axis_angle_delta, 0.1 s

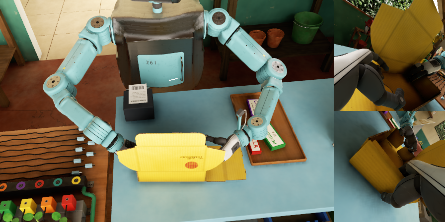R 605 -104 880, 18 5 -98, 8 100 6, 12, tips 15 36 123, 21 63 125, 4 64 124. L 583 110 924, -23 -94 -24, -97 24 0, 36, tips 23 -12 114, 17 -82 115, 6 -43 73. Base. Camera 1199 -13 1796, -68 2 -73, 7 100 -4

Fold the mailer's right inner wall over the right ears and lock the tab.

right position: 0.2 -0.1 0.1; rotation: 0.96 -0.25 -0.10 0.5; gripper: 0.1; thumb: 0.2 1.7 -0.7; index: -0.1 -1.7 -0.6; middle: 0.0 -0.9 -0.4
left position: -0.1 0.0 -0.9; rotation: -0.44 -0.04 0.90 0.1; gripper: 3.7; thumb: -0.8 0.1 0.0; index: -0.1 0.1 -0.1; middle: 0.0 0.0 -0.1
base: 0.0 0.0 0.0
